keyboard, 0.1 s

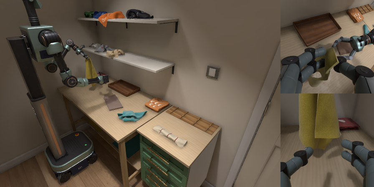R -464 635 1526, -51 31 80, 83 -6 55, 51, tips 0 -34 146, 12 33 147, -12 34 147. L -571 449 1636, 72 68 -14, 9 -30 -95, 0, tips 0 8 143, 12 -10 145, -12 -7 144. Base. Camera 816, -1 48 88, 100 3 0

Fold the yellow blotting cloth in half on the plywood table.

R> x1
